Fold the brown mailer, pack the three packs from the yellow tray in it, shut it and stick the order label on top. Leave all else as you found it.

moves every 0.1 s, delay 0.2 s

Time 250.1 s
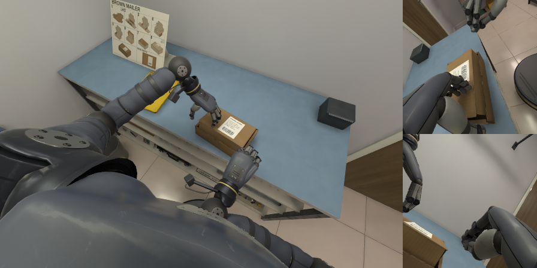C560 R538617308545561565535421551000t514539624i522548625m504550624r488551622l473553610e576624224 L503628347489599494405491529075t515498625i521408626m504409625r488407622l473406608e422599321 E526560

L499514498
L499512499
L499510499m500499500
L500508500
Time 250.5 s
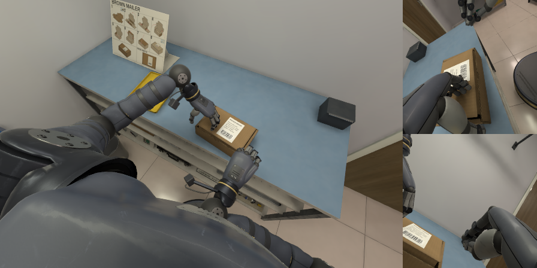C560 R538617308545561565535421551000t514539624i522548625m504550624r488551622l473553610e576624224 L503634346489599494405492529075t515499625i521408625m504409625r488407622l473406608e421601318 E526560

hold
hold
Ri501503500 L500497500
L500493500
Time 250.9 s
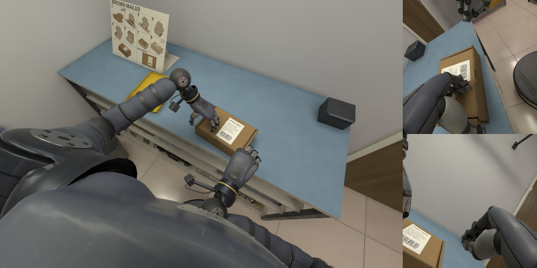C560 R538617308545561565535421551000t514539624i522548625m504550624r488551622l473553610e576624224 L503637346489599494405492529075t515499625i521408625m504409625r488407622l473406608e421601317 E526560

Rt500503499 L500486500
R500500500 L499479501
L493474505
Rt501503499i500502500 L486472509
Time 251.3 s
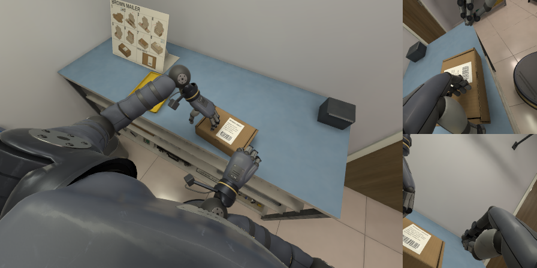C560 R538617308545561565535421551000t513539623i522548625m504550624r488551622l473553610e576624224 L503633346489599494405492529076t515499625i521408625m504408625r488407622l473406608e421601318 E526560

L480471513
L477472516
L480477514
L486484509
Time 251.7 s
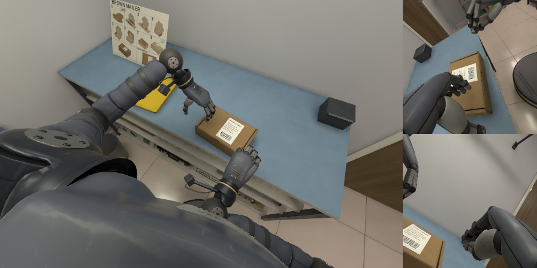C560 R537617308545561565535421551000t513539623i522548625m504550624r488551622l473553610e576624224 L496620350490599495405492529076t515499625i521408625m504408625r488407622l473406608e418596321 E526560

L493491505
hold
hold
hold
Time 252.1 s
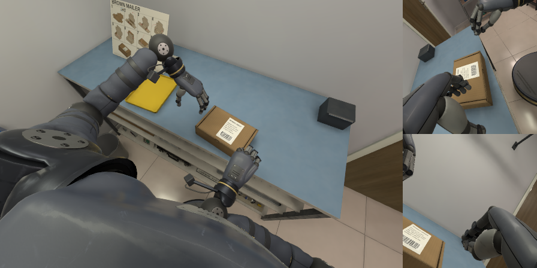C560 R538617308545561565535421551000t513539623i522548625m504550624r488551622l473553610e576624224 L491615354490599494405492529076t515499625i521408625m504408625r488407622l473406608e415591323 E526560

hold
hold
R500500499
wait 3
R507497498t500498501i501507502m499505502r499505501l498504501 L498498502t500508500i500491501m500491500r500491500l499493497
R515495496t500478504i503526505m499520505r498522505l495520502 L496497503t500514498i500486499m500485500r500486500l499489495
R520494495t501458502i502549502m499548503r499545502l497538499 L494495504m500487500l500492496
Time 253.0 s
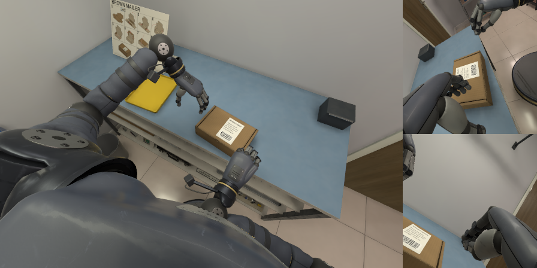C560 R538617308545561565535421551000t513539623i522548625m504550624r488551622l473553610e576624224 L491615354489599494405491529076t515499625i521408625m504408625r488407622l473406608e415591323 E526560

R522494495t501451497i501548499m500550499r500546499l500540495 L494495504l500495497
R521493495i498531496r502533496l502527493e521492494 L494495505
R521493495t500483496i498518495m501516496r501516496l501517493 L494495505
R521494495t500495499i498510497r501507498l502508496 L494494505
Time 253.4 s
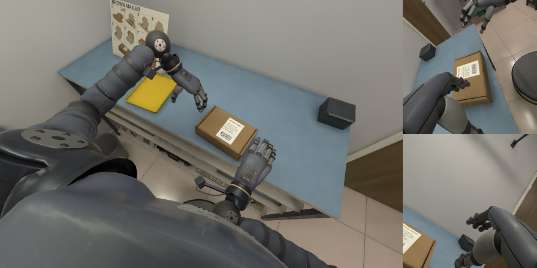C560 R546615306545561565535421551083t514497625i524594628m503597628r487596624l469592608e583623221 L488613356489599494405491529096t515512623i521398625m504394625r488394622l472398604e413590323 E526560

R521494494r500503499l501507496 L494495504l499497498
R519495495l501504498 L495495503
R516495496t501501500 L496496503
R510497498 L497498502
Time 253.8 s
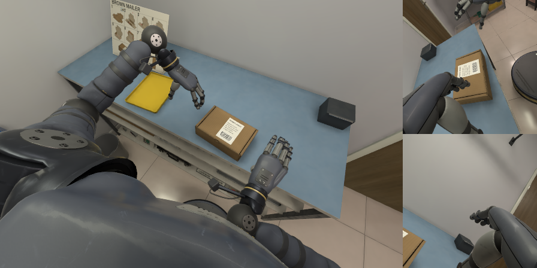C560 R555612303545561565535421551096t514487623i521605624m504606625r488607622l472602604e592619217 L486611358489599494405491529096t515512623i521398625m504394625r488394622l473399604e413588324 E526560

hold
L500500500
hold
hold
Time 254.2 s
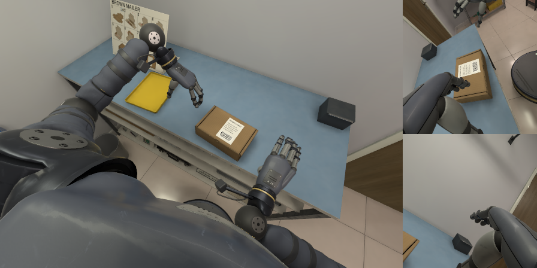C560 R559611303545561565535421551096t515488623i521606624m504606625r488607622l472604602e596617215 L485610358489599494405491529096t515512623i521398625m504394625r488394622l473399604e412588324 E526560

hold
hold
hold
hold
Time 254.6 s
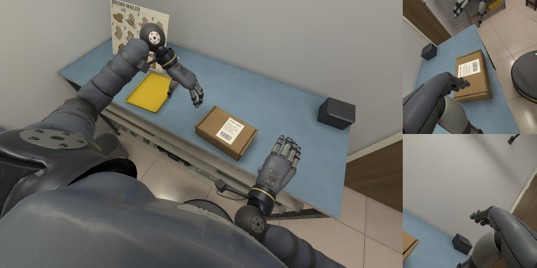C560 R559611303545561565535421551096t515488623i521606624m504606625r488607622l472604602e595617215 L485610358489599494405491529096t515512623i521398625m504394625r488394622l473399604e412588324 E526560

hold
hold
hold
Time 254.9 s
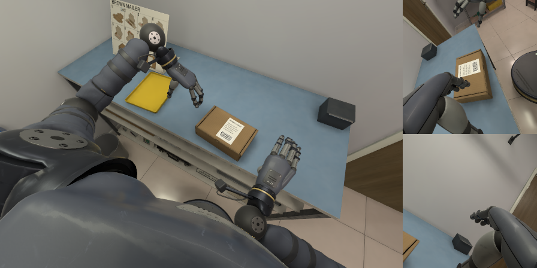C560 R559611303545561565535421551096t515488623i521606624m504606625r488607622l472604602e595617215 L485610358489599494405491529096t515512623i521398625m504394625r488394622l473399604e412588324 E526560

hold
hold
hold
hold
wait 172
done
